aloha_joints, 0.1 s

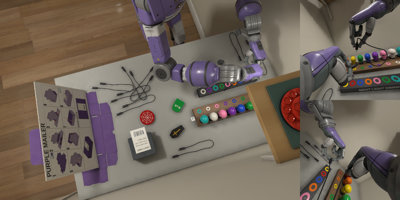R joints 58 13 -32 100 56 -67 -37, 524 67 194, 30 29 -91, 19 91 36, 0, tips 15 38 124, 16 58 125, 7 45 63, -10 43 56. L joints 23 38 -20 126 20 -47 43, 481 126 130, 34 -39 -85, -92 4 -38, 0, tips 18 -36 106, 18 -56 108, 7 -45 63, -10 -43 56. Torso joints 468. Base. Camera 522 -535 1181, -19 14 -97, 58 81 1
[0.407, 0.662, -0.352, 2.192, 0.340, -0.826, 0.751, 0.00, 0.018, -0.036, 0.106, 0.018, -0.056, 0.108, 0.007, -0.045, 0.063, -0.010, -0.043, 0.056, 1.008, 0.220, -0.561, 1.750, 0.984, -1.174, -0.650, 0.00, 0.015, 0.038, 0.124, 0.016, 0.058, 0.125, 0.007, 0.045, 0.063, -0.010, 0.043, 0.056, 0.468, 0.000, 0.000, 0.000]

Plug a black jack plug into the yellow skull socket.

[0.407, 0.663, -0.352, 2.190, 0.342, -0.824, 0.751, 0.00, 0.018, -0.044, 0.102, 0.020, -0.046, 0.102, 0.007, -0.045, 0.064, -0.010, -0.043, 0.055, 1.009, 0.218, -0.562, 1.747, 0.983, -1.172, -0.651, 0.00, 0.017, 0.054, 0.118, 0.019, 0.040, 0.119, 0.007, 0.045, 0.063, -0.010, 0.042, 0.056, 0.468, -0.001, -0.001, -0.001]
